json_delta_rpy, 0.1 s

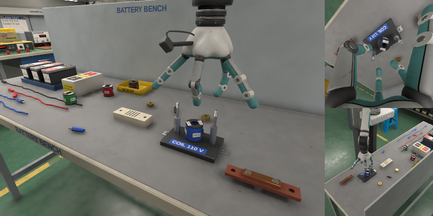R 487 -436 972, 0 0 -100, 100 7 0, 64, tips 0 -40 147, 112 -36 130, 23 32 147, -24 32 147, -111 -36 131. Base. Camera 95 -588 1128, 74 52 -42, 57 -82 -1

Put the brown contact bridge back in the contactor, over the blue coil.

{"arm": {"position": {"x": -8.0, "y": -21.1, "z": -2.3}}}
